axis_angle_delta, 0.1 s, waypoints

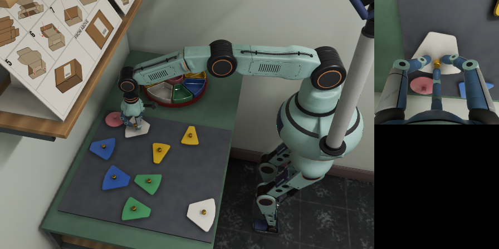R 682 151 34, 1 1 -100, 35 94 1, 26, tips 0 -21 147, 18 11 146, -18 11 146. Base. Camera 266 1047 1177, 14 -63 -77, -98 -21 0

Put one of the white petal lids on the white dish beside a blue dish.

position: 0.0 0.0 0.0; rotation: -0.76 0.30 0.58 0.9; gripper: 2.6; thumb: 0.0 0.1 -0.1; index: 0.0 0.0 0.0; middle: 0.1 0.0 0.0
base: 0.0 0.0 0.0
